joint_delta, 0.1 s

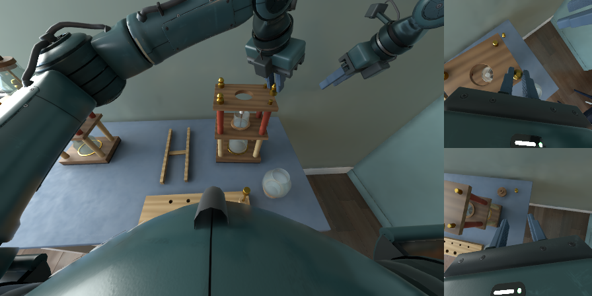R joints 104 71 -86 101 93 -77 11, 518 -347 323, 47 18 -86, 35 -94 0, 40. L joints 98 -3 -74 78 78 -81 32, 480 -165 341, 33 -38 -87, -76 -65 0, 18. Torso joints 330. Base. Head -3 50. Camera 106 -4 534, 64 -3 -77, -5 -100 0

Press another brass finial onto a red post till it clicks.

L493502496506494505504495
